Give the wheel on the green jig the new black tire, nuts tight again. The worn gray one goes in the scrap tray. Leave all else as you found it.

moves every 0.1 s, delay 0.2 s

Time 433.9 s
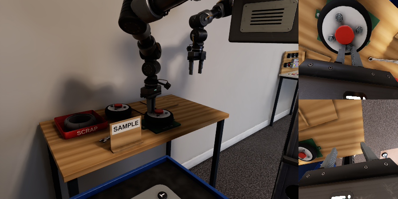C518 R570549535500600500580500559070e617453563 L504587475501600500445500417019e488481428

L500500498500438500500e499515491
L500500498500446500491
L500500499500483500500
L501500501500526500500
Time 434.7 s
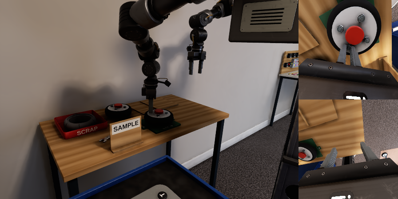C518 R570549535500600500580500559070e617453563 L503587474500600500489500401013e487486425

L500500500500517500506
L500500499500473500500
L499500499500445500500
L499500498500438500500
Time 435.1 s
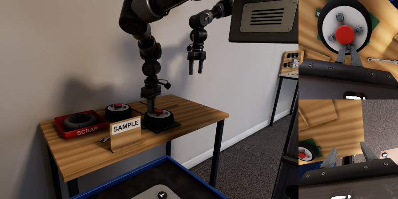C518 R570549535500600500580500559070e617453563 L504588474500600499445500416022e488481429

L499499498500439500500
L500500498500446500491
L500500500500484500500e500502499
L500500501500527501500
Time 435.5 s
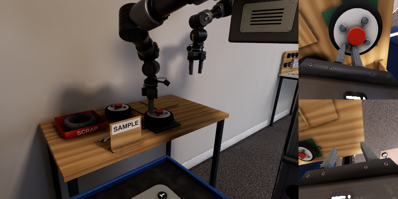C518 R570549535500600500580500559070e617453563 L503587474501600500522500403014e487487424

L500500502500554500500
L501500502500562500500
L501500502501562500500
L501500501501554500510
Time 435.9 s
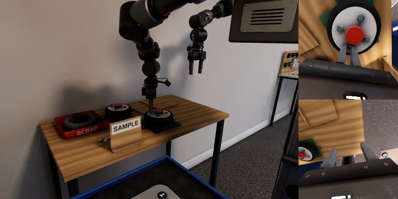C518 R570549535500600500580500559070e617453563 L503587474500600499489499401013e487486425

L500500500500517500506e501493504
L500500499500473500500
L499500499500445500500
L499500498500438500500
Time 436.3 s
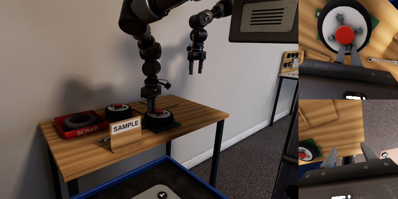C518 R570549535500600500580500559070e617453563 L503587474500600500440500420019e488481428

L499500498500438500500
L500500498500445500491
L500500500500484500500e500502499
L500500501500527500500
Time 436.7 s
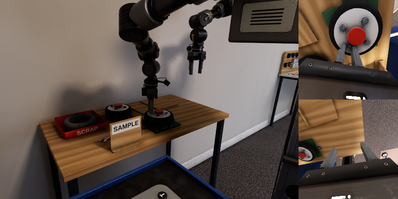C518 R570549535500600500580500559070e617453563 L503587474500600500513500401019e487487424

L500500502500555500500
L501500502500561500500
L501500502500562500500
L501500501501558500500e502482511
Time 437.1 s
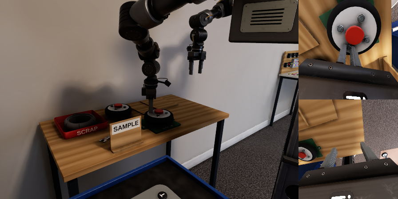C518 R570549535500600500580500559070e617453563 L503587474500600500490500401013e487486425

L501500501501539500500
L500500500500518500500
hold
L500500500500500500500
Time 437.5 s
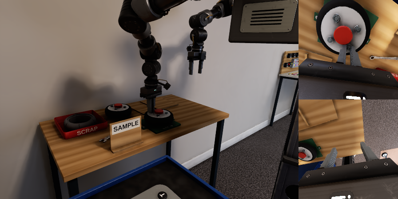C518 R570549535500600500580500559070e617453563 L503587474500600500432500427013e488480429

hold
hold
hold
L500501500
hold
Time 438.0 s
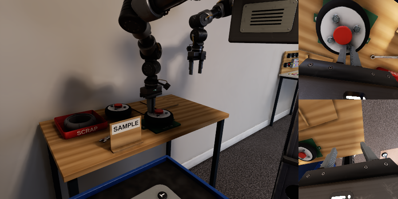C518 R570549535500600500580500559070e617453563 L503587474500600500431500428013e488480429

hold
L500501500500477500506
L500501499500454500500
L500501499500439500500
L499501498500438500500
L499500499500439500500
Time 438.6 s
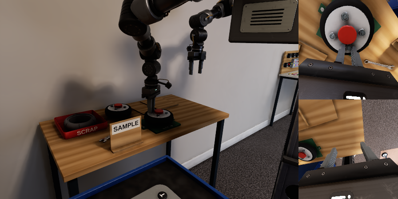C518 R570549535500600500580500559070e617453563 L504588474500600500453500412019e487482428

L500500498500446500491
L500500499500484500500
L500500500500527500500e500490506
L500500502500555500500
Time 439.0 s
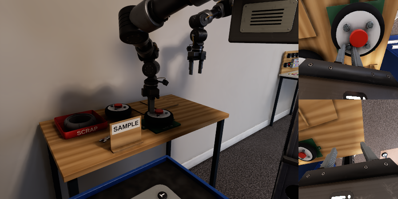C518 R570549535500600500580500559070e617453563 L503588474500600500536500407015e487489423

L500500502500559501500
L500499501500546500500
L500499501500533500500
L500499501501523500500
